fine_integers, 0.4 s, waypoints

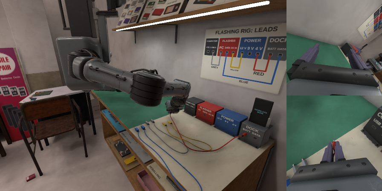R 482 -65 52, -4 70 -72, 100 6 0, 12. L 411 258 104, 98 -19 -7, -13 -87 47, 94. Base. Camera 255 -880 478, 6 93 -36, 100 -8 -3
48152,-6538,5176,-17070,-18170,-6937,1151,41066,25826,10439,19919,3092,17677,9400,0,0,0

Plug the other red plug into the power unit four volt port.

51937,-10572,7897,-19559,-16062,-7989,0,41057,25817,10427,19922,3097,17678,9400,6,-1,3
